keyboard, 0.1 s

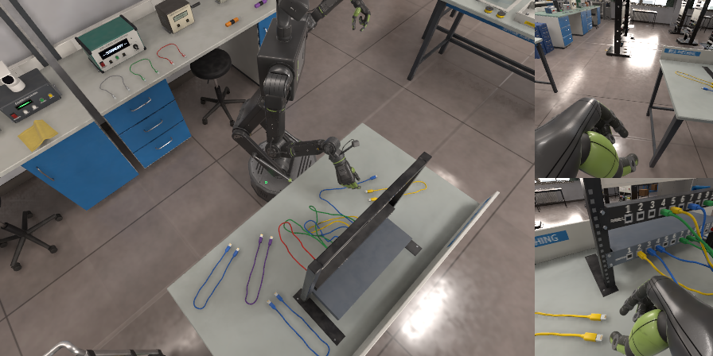R 345 1221 658, 63 78 -3, -4 0 -100, 14, tips 15 26 124, 15 68 126, 7 44 74, -10 40 66, -21 39 59. L 433 1036 1511, -27 77 -58, -91 -1 42, 14, tips 15 -26 124, 15 -67 125, 6 -44 74, -10 -40 66, -21 -39 60. Base. Camera 1322, -5 87 49, 100 6 0

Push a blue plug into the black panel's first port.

R> d8 f9 w12 q3 x1
